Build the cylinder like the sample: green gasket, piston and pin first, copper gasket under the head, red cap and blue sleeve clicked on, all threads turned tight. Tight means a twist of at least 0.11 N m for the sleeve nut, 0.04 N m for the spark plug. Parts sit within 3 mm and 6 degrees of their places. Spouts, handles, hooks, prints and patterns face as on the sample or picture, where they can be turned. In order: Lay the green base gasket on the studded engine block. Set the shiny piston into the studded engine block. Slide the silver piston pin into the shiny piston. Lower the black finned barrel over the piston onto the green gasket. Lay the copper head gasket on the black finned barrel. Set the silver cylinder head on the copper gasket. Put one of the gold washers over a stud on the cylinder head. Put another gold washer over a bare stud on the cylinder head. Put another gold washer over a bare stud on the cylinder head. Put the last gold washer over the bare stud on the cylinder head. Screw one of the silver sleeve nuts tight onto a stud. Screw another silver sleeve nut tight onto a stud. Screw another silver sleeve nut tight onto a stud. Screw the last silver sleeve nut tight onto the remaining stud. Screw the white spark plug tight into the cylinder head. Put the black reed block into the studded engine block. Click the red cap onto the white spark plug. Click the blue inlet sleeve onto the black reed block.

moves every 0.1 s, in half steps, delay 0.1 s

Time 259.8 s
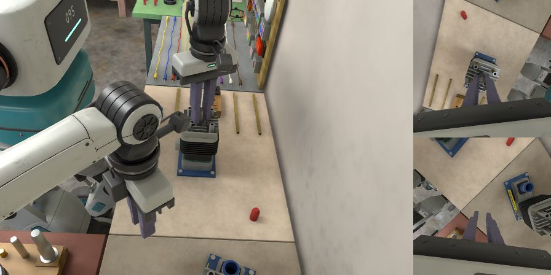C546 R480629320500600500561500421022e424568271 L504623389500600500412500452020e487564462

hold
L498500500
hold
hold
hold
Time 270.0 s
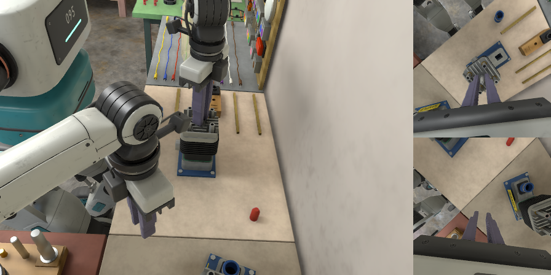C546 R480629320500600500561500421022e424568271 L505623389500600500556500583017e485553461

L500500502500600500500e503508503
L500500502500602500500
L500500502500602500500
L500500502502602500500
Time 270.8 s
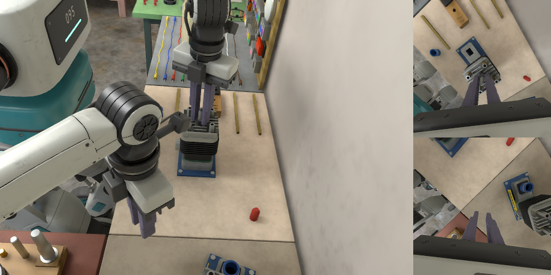C546 R480629320500600500561500421022e424568271 L504623389500600500583500444017e486559462

L502500501502602500500
L502500501502600500500
L502500501502600500500
L502500501500602498500
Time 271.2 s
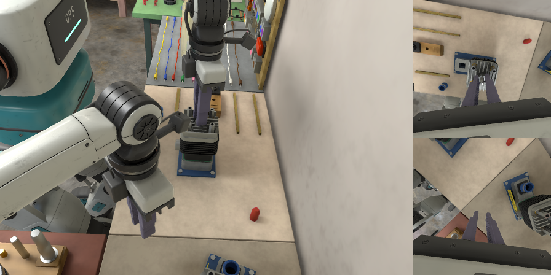C546 R480629320500600500561500421022e424568271 L504623389500600500519500402017e487561462

L502500501500602498500
L502500500502602500500
L502500500502598500500
L502500500500582498500
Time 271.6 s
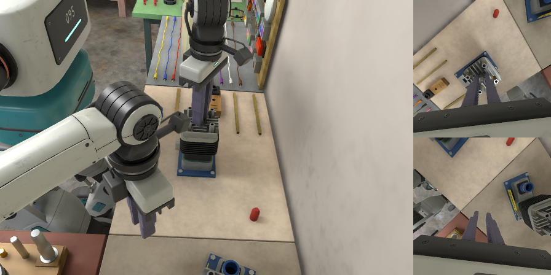C546 R480629320500600500561500421022e424568271 L504623389499600500444500417017e487564462

L502500500500562498512
L502500500500536498500
L502500500500514498500
hold
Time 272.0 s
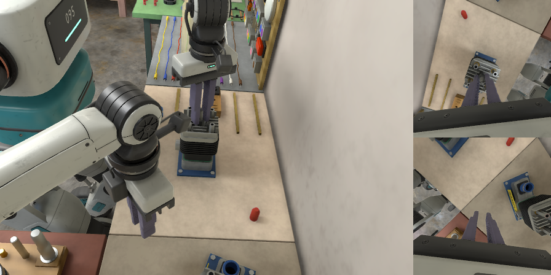C546 R480629320500600500561500421022e424568271 L504623389500600500412500452017e487565462

hold
hold
hold
hold
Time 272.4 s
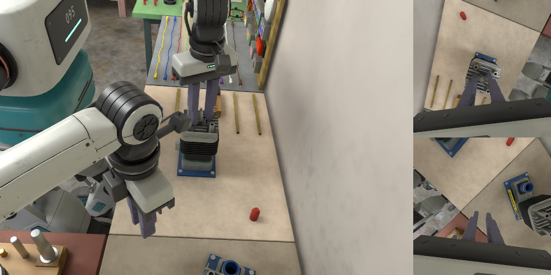C546 R480629320500600500561500421022e424568271 L505623389500600500411500454029e487565462

L500500500500456500500
L500498500500412500500e498486499
L500498500500400500500
L500500500500398500500
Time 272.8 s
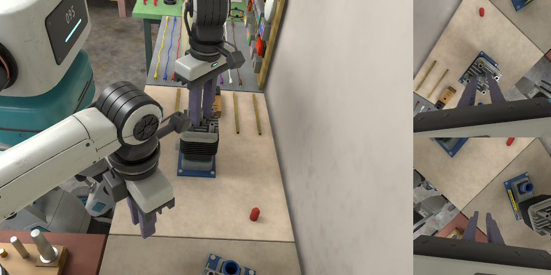C546 R480629320500600500561500421022e424568271 L505623389501600500439500421029e487563462

L498502500498398500500
L498500500498398500500
L500500500500398500500
L502500500500398502500
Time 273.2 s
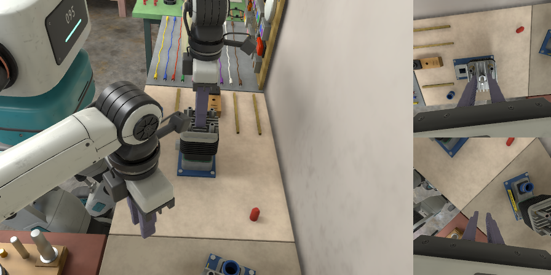C546 R480629320500600500561500421022e424568271 L504623389501600500523500403029e487561462

L500500500498398500500
L500500500498398500500
L500500500500398500500e496482499
L500500500500396500500
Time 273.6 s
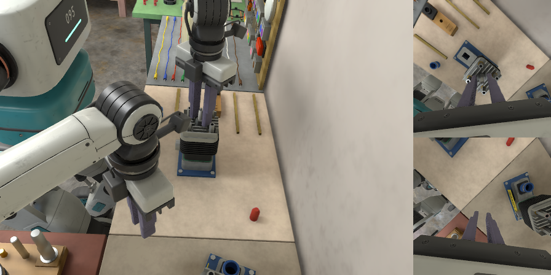C546 R480629320500600500561500421022e424568271 L505623389500600500585500447029e486558462

L500500500500398500500
L500500500500398500500
L500500500500398500500
L500500500500398500500
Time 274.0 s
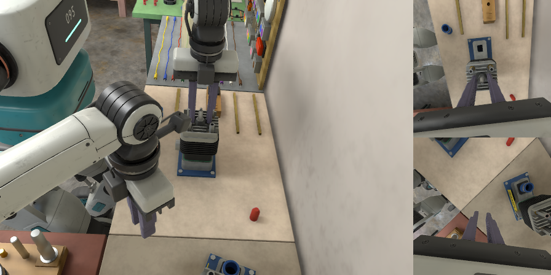C546 R480629320500600500561500421022e424568271 L505623389500600501599500514029e486556461

L500500498498398499500
L500500500500398498500
L500500500500398500500
L500500500498400500500e493478498
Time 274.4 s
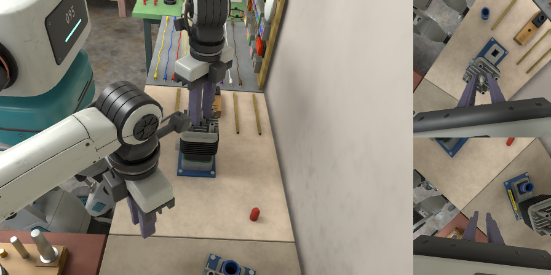C546 R480629320500600500561500421022e424568271 L505623389500600500560500580029e485553461

L500500500500418500500
L500498500500440500479
L498500500500464500500
L500500500500486500500
